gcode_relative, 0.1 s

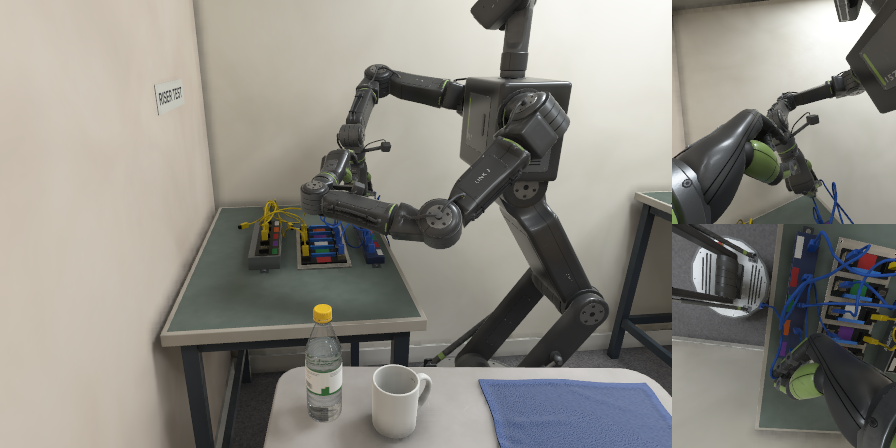R 365 -195 133, -38 -71 -59, 24 54 -81, 0, tips 15 36 125, 24 48 125, 6 50 127, -10 42 56, -22 42 51. L 428 1 258, -48 -78 -40, 3 44 -90, 15, tips 15 -26 124, 15 -69 125, 6 -43 74, -10 -40 66, -22 -39 59. Base. Camera 521 1203 553, -3 -94 -35, -100 4 -1

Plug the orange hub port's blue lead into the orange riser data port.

T1 G91 G1 X1.2 Y-0.3 Z-0.5 A0.3 B0.7 C-0.4 S0.0
T2 G91 G1 X-7.5 Y3.4 Z0.0 A1.7 B-3.7 C-2.1 S0.0
T2 M100 (thumb) 0.0 -1.4 -0.1
